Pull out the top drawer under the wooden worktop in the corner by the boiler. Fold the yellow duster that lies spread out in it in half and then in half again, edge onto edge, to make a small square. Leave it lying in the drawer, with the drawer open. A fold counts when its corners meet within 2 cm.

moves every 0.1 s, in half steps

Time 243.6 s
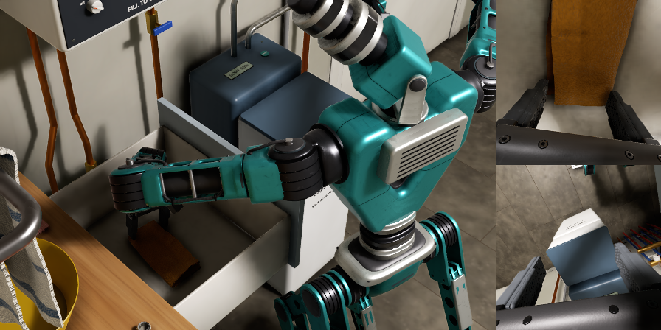C545 R568758603500600500417500445094e640718611 L444847538489599491421486440079e453750483

L498514500
hold
L500502500
hold
hold
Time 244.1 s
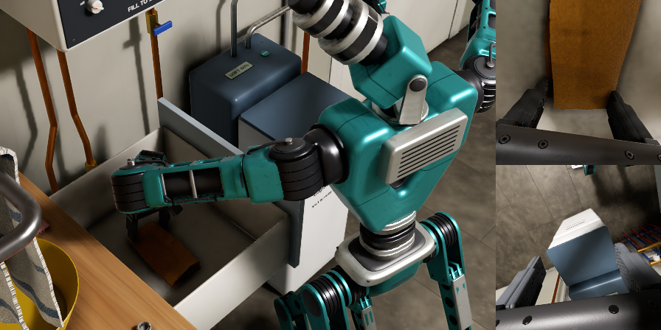C545 R568758603500600500417500445094e640718611 L444849538489599492421486440079e453751483

L502504502502500498492
L506506504504500494490
L508506505504500494490
L508506505504500494490
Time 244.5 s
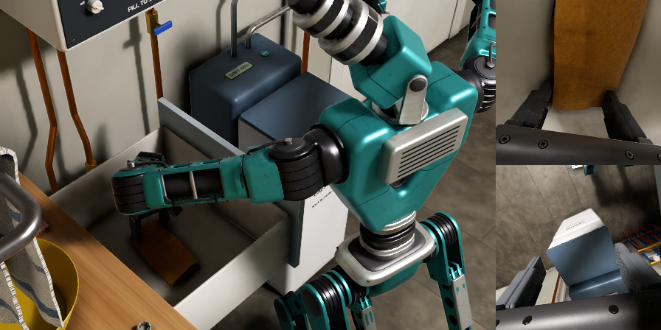C545 R568758603500600500417500445094e640718611 L445850539492600495421491440066e453751483

L504504502502500496494
hold
L500502500
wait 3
L500490500498500502503e498490504
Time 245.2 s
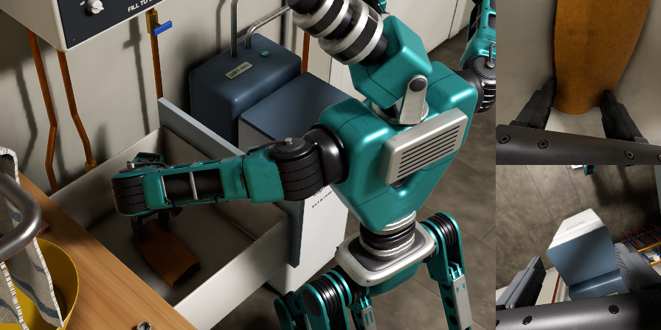C545 R568758603500600500417500445094e640718611 L445850539494600495421492440063e453752483

L500478500498500504500e494480500
L500468498498494504500
L502466494500488502497
L507468492504478498500
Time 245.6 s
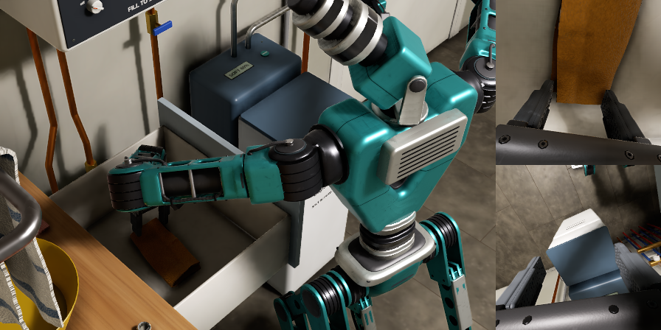C545 R568758603500600500417500445094e640718611 L445844538492599494424490436066e452748481

L511474491506470494496
L511480489507466492500
L511484489506466494500
L511488489504464496500
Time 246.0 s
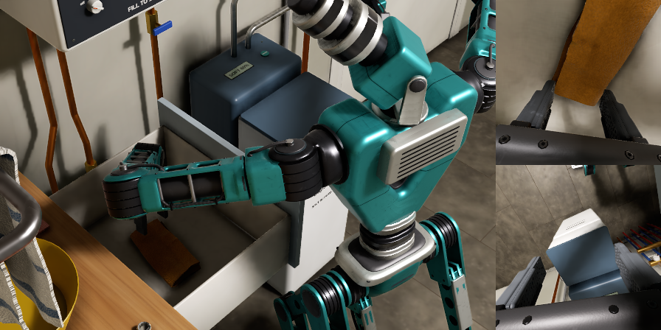C545 R568758603500600500417500445094e640718611 L448839536497600498442496419062e451745475

L511490489502464496500
L509492491502464498500
L509492491502464498497
L509494491502464498497
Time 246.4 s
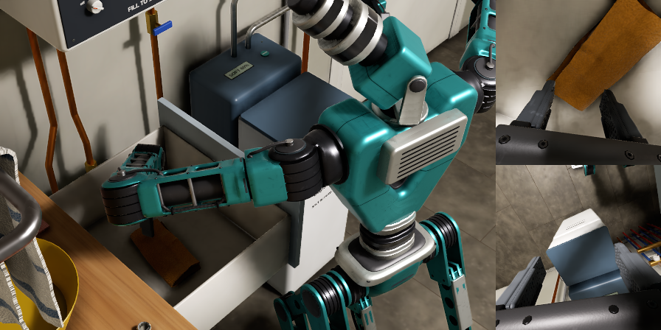C545 R568758603500600500417500445094e640718611 L450837534499600499467499406062e451745471

L509494491502464500500
L509494491502464500500
L509496491500464500500
L509498491500464500500e500494494
